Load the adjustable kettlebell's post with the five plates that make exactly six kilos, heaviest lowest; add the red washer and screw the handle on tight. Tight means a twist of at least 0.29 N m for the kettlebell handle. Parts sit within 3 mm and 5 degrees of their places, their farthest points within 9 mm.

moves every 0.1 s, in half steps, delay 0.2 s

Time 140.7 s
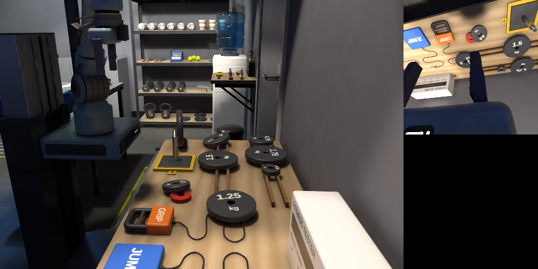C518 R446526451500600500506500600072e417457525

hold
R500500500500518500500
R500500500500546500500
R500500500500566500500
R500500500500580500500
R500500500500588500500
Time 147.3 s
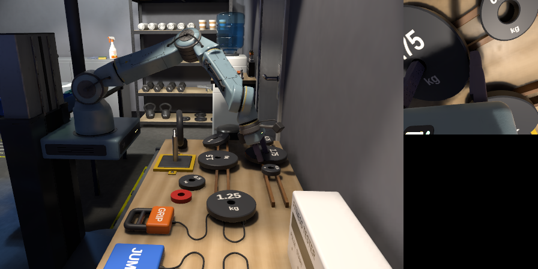C518 R547602486532594488462501407068e490516552

R498514499511498532500
R500516500510498530500
R501516498509498527500
R501508498505500515500
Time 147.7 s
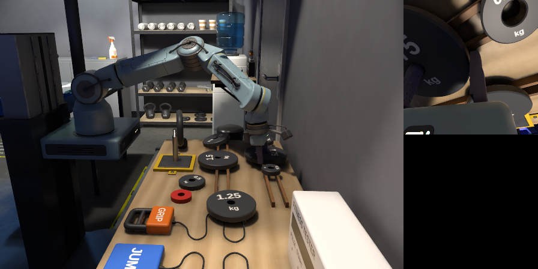C518 R546604486510599497463501407068e492523547

R501502498502500505500
hold
R500502500500500500460
R500502500500500500460
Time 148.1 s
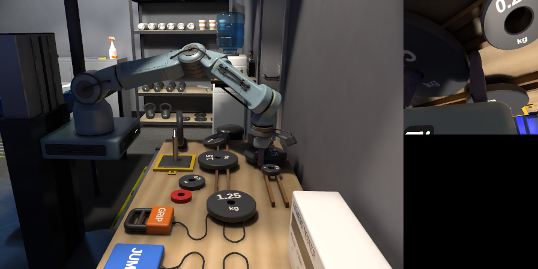C518 R546605486500600500463500407068e494529542

R500502500500500500460
R499502497500500500460
R500502496500500500490
R500502496500502500490
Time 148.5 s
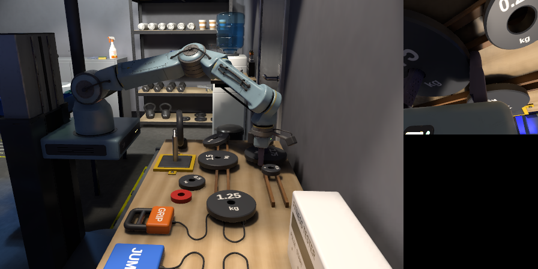C518 R547605486500600500464500407064e494529543

R500502496500502500490
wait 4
R495480496
R488458493501506498500
R466438489501514496500
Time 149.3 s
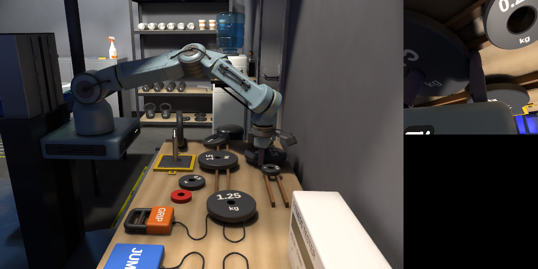C518 R547605486499600500463500407064e494529542

R444432484506522496500
R418430474506528496500
R405440469507532494500
R398450470507534494500
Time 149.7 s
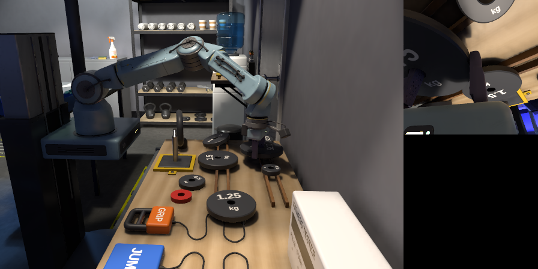C518 R539597483498600497455497411064e492521546

R396464470508534497500e480456492
R393470471506534496500e481462488
R393474471505532493500e479460481
R393480471505532493500e479460472
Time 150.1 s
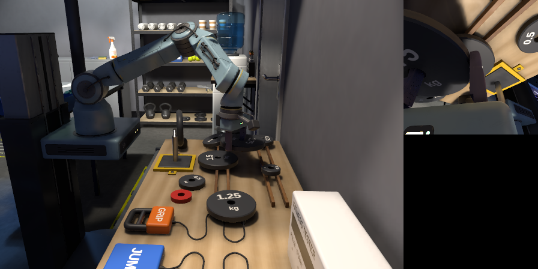C518 R518588476498600498434497425063e487510548

R391486472505534493500e479466466
R393494473505534493500e481472462
R394498475505534493500e481478456
R393504477505534493500e483482450
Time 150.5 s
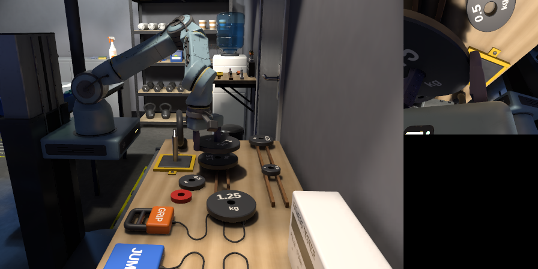C518 R494586469497600498418497443063e485505545

R392512479503534493500e483488444
R394520480503536493500e485496440
R399526484503536493500e484502436
R403534485501534492500e485510430
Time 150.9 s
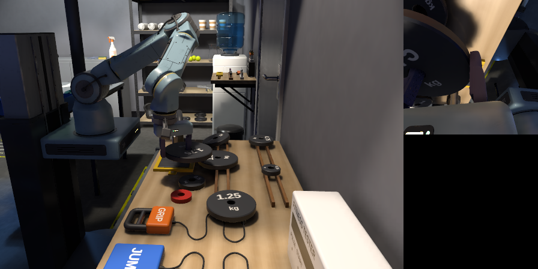C518 R471590463497600499406497466063e483504537

R408542487501534492500e486518426
R425546494501530492500e485522430
R442544499500524494500e488522444
R470534501498514493500e488518459
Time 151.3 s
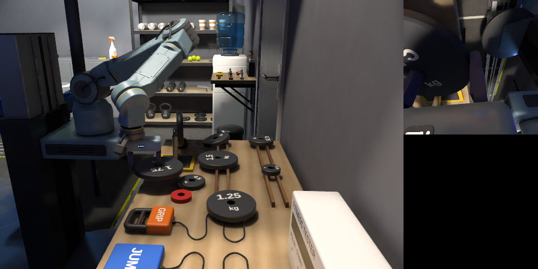C518 R449599459497600500400497493063e483510524

R493520502499506491500e491508475
R504504501e491498486
R502498501e494498493
Re495496496
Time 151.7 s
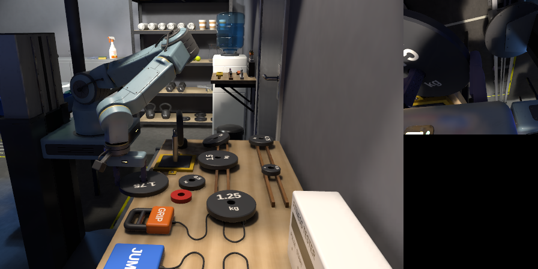C518 R441609459499600500400499505064e483516516

hold
R502506501499500497510
R499506502501500498504
R497506501
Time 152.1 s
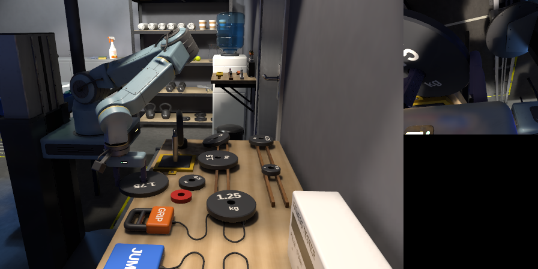C518 R441609459499600500400499505064e483516515

hold
hold
hold
hold
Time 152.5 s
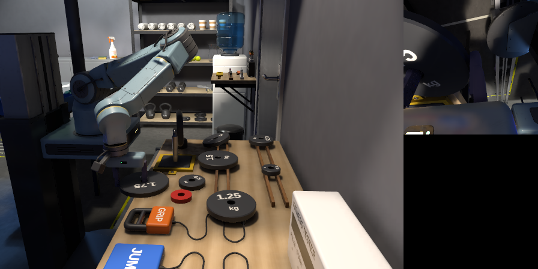C518 R441609459501600500400501505068e482515514

R497484501
R496468500500500500500
R495472502498500488500
R497488501497500475500
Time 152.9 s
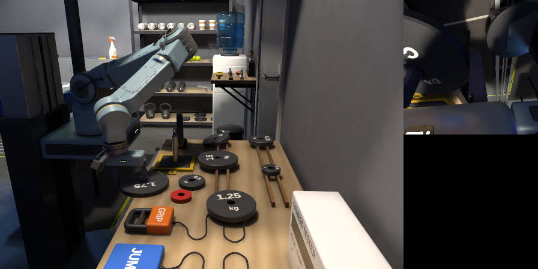C518 R441607459501600500400501505068e482514515

R496498500498500467500
R496502500499500465466
R498502499499500465500
R500504500497500464500
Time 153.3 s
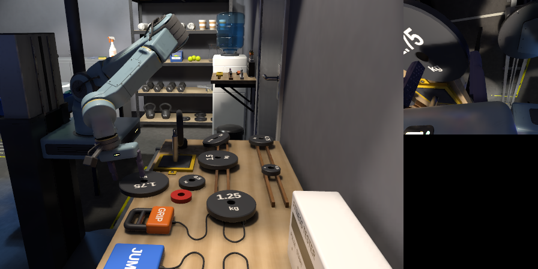C518 R440604459520598499402520505068e475506509

R499506502497500464500
R497506501498500463500
R500504500498500463500
R498504499497500464500
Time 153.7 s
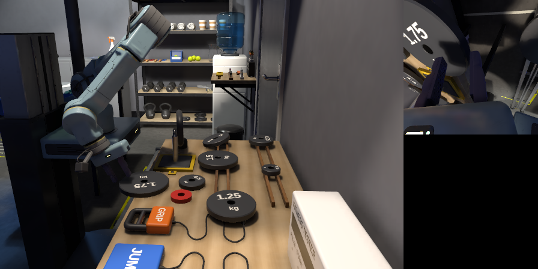C518 R440605459545589498411545504034e463501496

R500506500499500465500
R500508500499500465500
R498506499497500464500
R498506499498500463500
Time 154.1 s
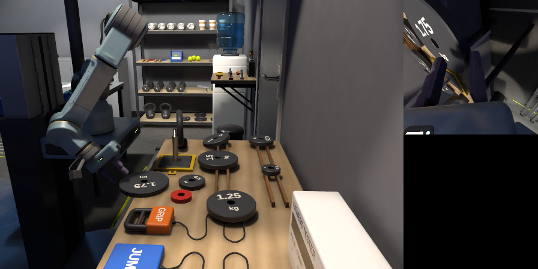C518 R440607459568573496427568504034e449501482

R500508500498500463500
R500508500497500464500
R499506502497500464500
R497506501499500463500
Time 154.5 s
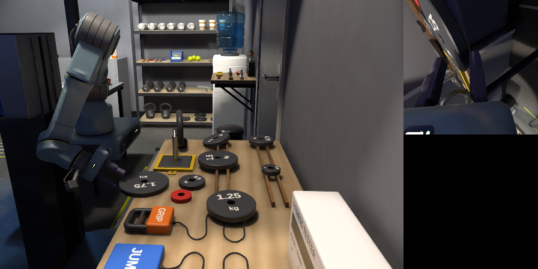C518 R440608459585552495448585502034e432506469

R498508499499500463500
R498508499497500464500
R500506500497498464500
R500506500497498464500
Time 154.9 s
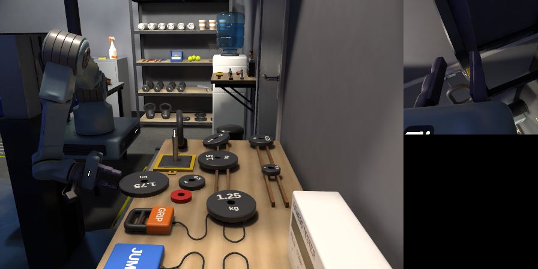C518 R439610459596527494473596501034e415516459

R498506499498500471500
R497504501498500478500
R499502502499500487500
hold
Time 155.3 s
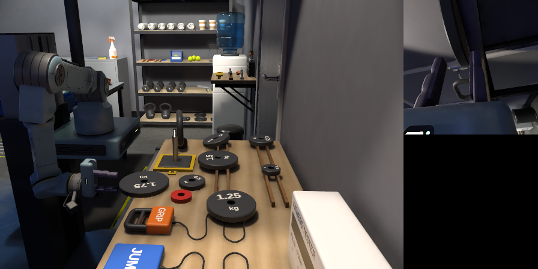C518 R439611459600503494497600500034e399527453

hold
hold
R520500497
R540498496
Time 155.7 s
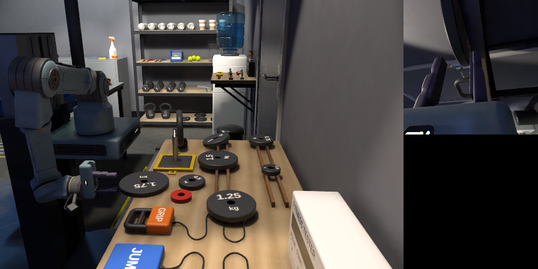C518 R439611459600499494501600500034e396530453

R553498495501500503500
R554496493501500503487
R549494496
R536490497
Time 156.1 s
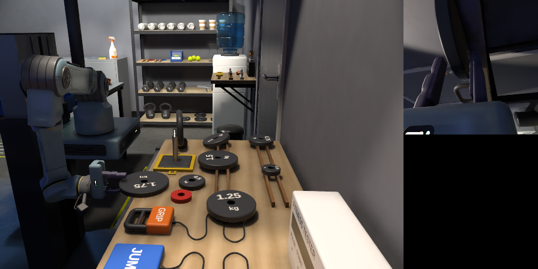C518 R448610459600500495500600500034e403530453

R518492498
hold
hold
R500500500500502500479
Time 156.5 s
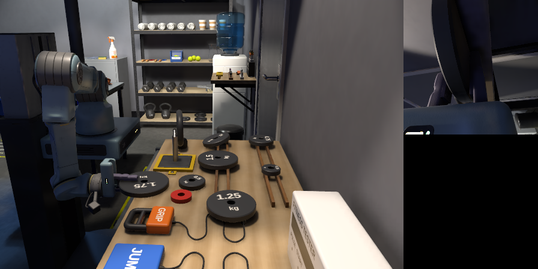C518 R454609458600501495499600500021e411527455

hold
R500500500500500500500
hold
hold
hold
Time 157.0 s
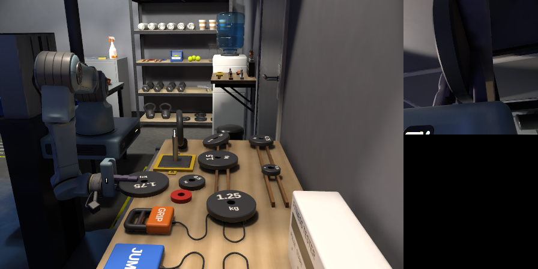C518 R454609458600500494500600500016e410528454

hold
hold
R500484500
R501462503
R510432506
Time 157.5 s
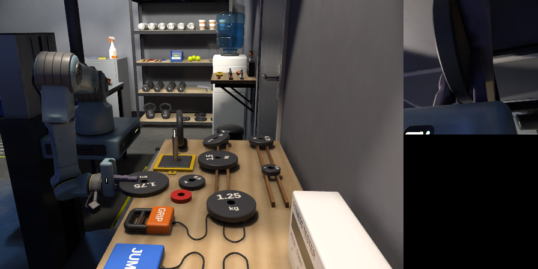C518 R454609458600500494500600500016e410528454

R522410511
R533408515
R542414519
R548422519
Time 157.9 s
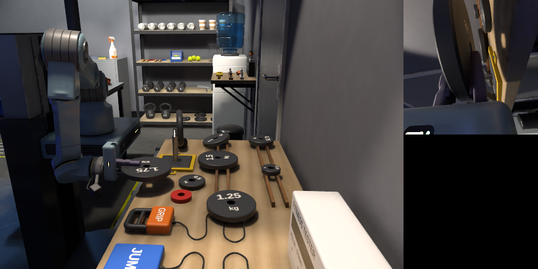C518 R457595460600503494497600500016e414514460

R551426518
R544438515
R531454510
R514474503
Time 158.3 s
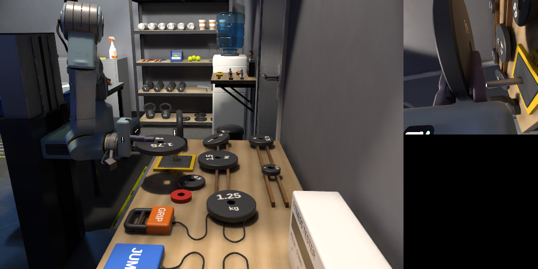C518 R468579464600503494497600500016e423498471

R504486501
hold
hold
R500494500 B500501500
B500509500
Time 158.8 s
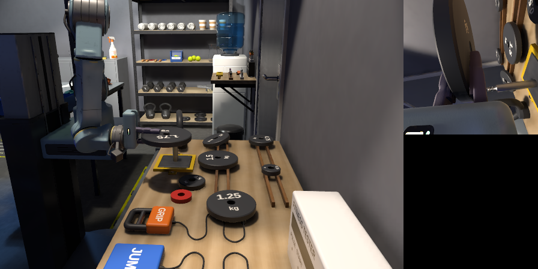C518 R471576465600503494497600500016e426493476

B500523500
B500538500
B500548500
B500552500
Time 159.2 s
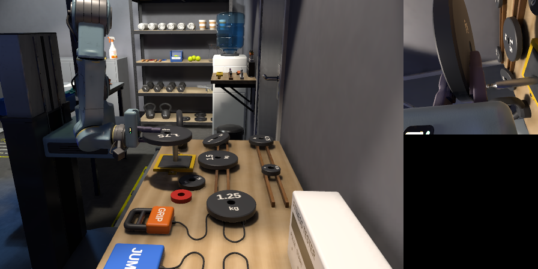C518 R471576471600503494497600500016e427493480

R499492502500500494500 B500549500
R500494500499500491500 B499540500
B499526500
B501510500
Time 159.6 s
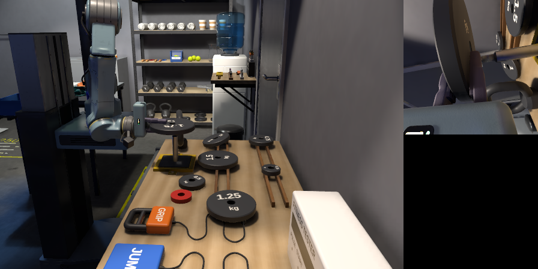C518 R473576493600502494498600500016e428493501

R500494496501500496500
hold
hold
hold
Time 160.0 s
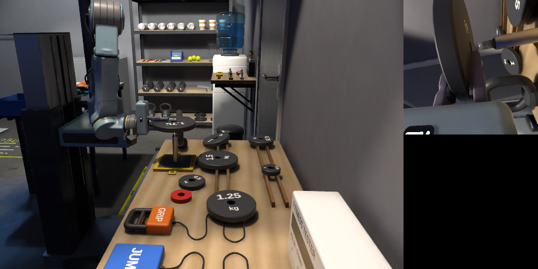C518 R473576497600502494498600501016e428494508

hold
R499494502498500493500
hold
hold
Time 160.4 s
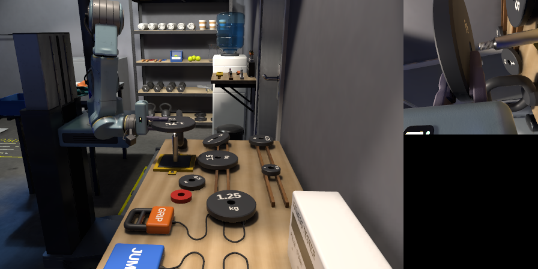C518 R473576497600502494498600500016e428494507

hold
R501508503
R505524504
R504532501
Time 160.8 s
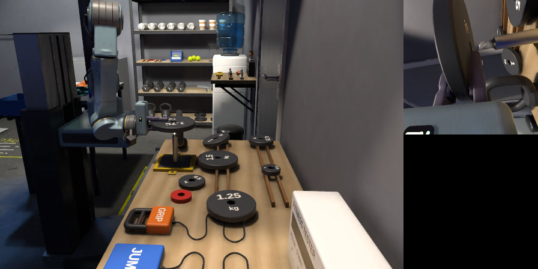C518 R473576497600501494499600500016e428494507

R502532501500500496500
R497542501500500500500
R500552500501500503500
R500560500499500502500
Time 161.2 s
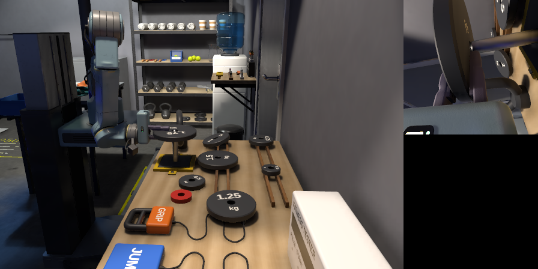C518 R474585498600501494499600500016e429501502

R499562502500500500500
R497548501502500501500
R497526501500500500500
R499506502
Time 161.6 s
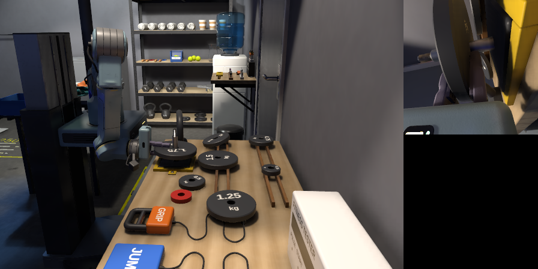C518 R474599498600507494493600501016e432513497

hold
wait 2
R500494500
R500498500500500500510
hold
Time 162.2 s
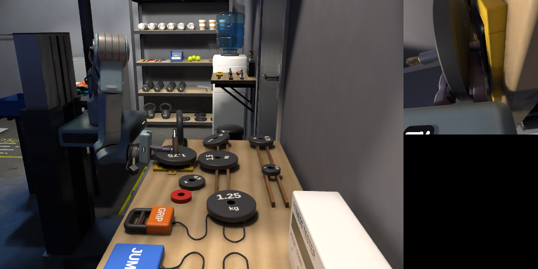C518 R473602498599508494492600500016e433517496

hold
hold
hold
hold
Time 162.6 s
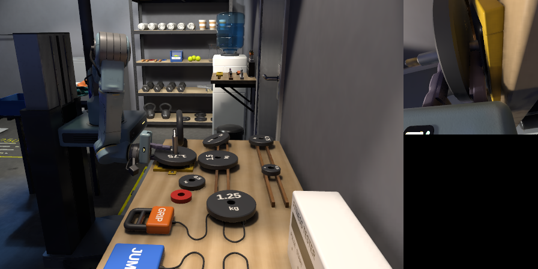C518 R473603498599510494490600501026e434517496

R481496503
R462496504
R445496504
R438496504500500500500
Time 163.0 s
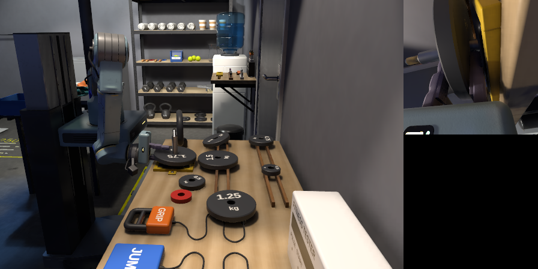C518 R472603498599509494491600500026e432517496

R441492503499500504500
R451484504495498507500
R465464501492498516500
R481444499486498525500
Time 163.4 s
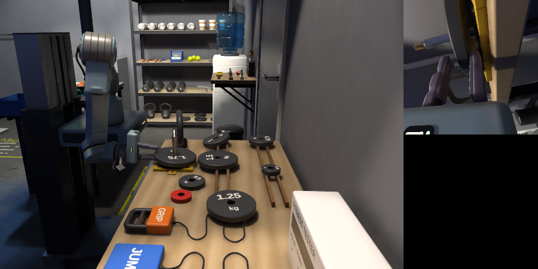C518 R462602498599512495488599500026e424517493

R499442497484496530500
R509446493485494533500
R514446491485494533500
R520448487485494533500
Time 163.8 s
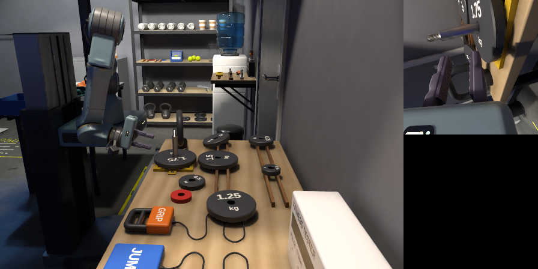C518 R459591498595530495470595489026e429500503

R528454483485494533500
R533462481485496533537
R540470475484496535500
R544482475483496532500
